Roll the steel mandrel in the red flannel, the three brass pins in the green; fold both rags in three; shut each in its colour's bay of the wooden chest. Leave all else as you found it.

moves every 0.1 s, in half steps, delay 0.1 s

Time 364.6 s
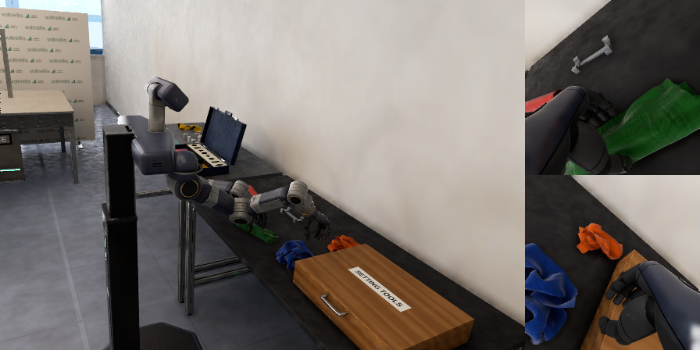C520 R564691617500600500586500550026t515526624i521567625m504567625r488567622l472570609e492680638 L512726695500600501429501430067t515495625i521414626m504414626r487414622l472413610e437695728

Lt500498500
hold
hold
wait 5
R491504513500496500500t500492500i500508500m500508500r500508500l500508500 L496498496
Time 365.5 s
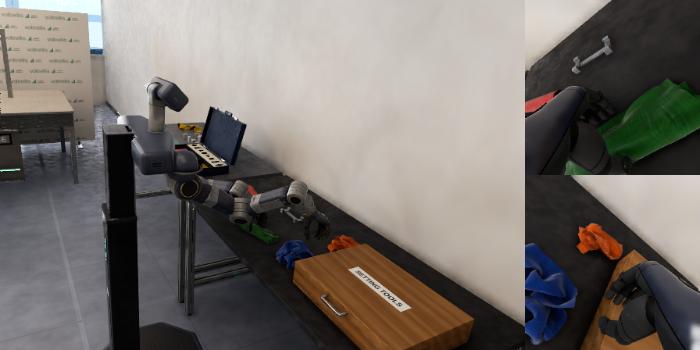C520 R564691617500600500586500550026t515526624i521567625m504567625r488567622l472570609e492680638 L512726695500600501429501430066t515494624i521413625m504413625r487413622l473413610e437695728

R482512529499492499500t500484500i500516500m500514500r500515500l500516500 L493494493500502500500
R473518545499488499500t500480500i500520500m500520500r500521500l500520499 L491484492
R466520556500486500500t500485500m500515500l500514499 L490476496499502501500
R462520560500486500500 L487476502499504501500
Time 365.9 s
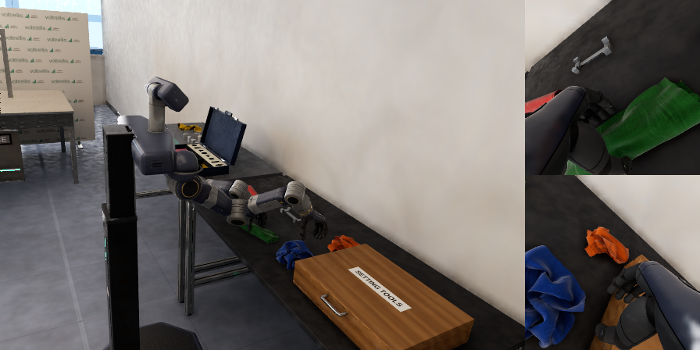C520 R561694622500600500583500555053t515513624i521581626m504580626r488581622l472585609e488683641 L511724694500600501428501430066t515494624i521413625m504413625r487413622l473413610e437695727

R461518562500486500500 L484482509500506500500
R461516565500486500500e456518522 L477488517500508500500
R460516563500488500500l500499500e455516524 L472490523500506500500
R458516562500488500500 L470490527500506500500
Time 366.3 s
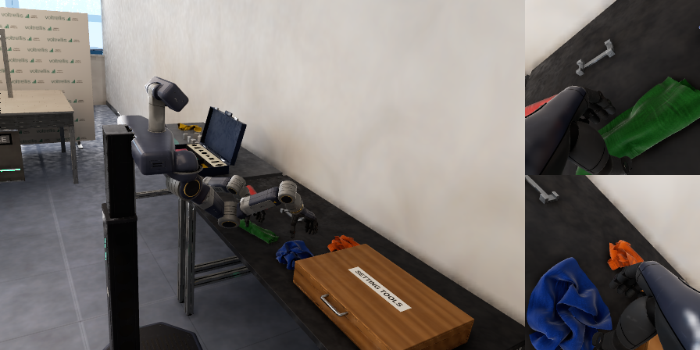C520 R552699638500600499576500565069t515505624i521588625m504588625r488589622l472591608e476690646 L507720696500600500425500434066t515494624i521413625m504413625r487413622l473413610e433696731

R460518560501488501500l500501500 L470492527500508500500
R461520559501488501500l500501500 L472494526500506500500
R462522557500488500500 L473498524500506500500e470506519
R462524557500490500500 L476500521501506501500e470504519
